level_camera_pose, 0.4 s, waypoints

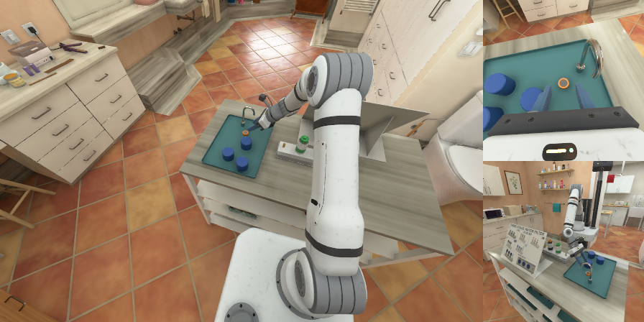R 55 620 661, -60 74 30, 45 1 89, 47. Camera 1551, 0 81 58, 100 0 0
R514655415440574530545501589047

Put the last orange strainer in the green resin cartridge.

R506669419439573530544500590047
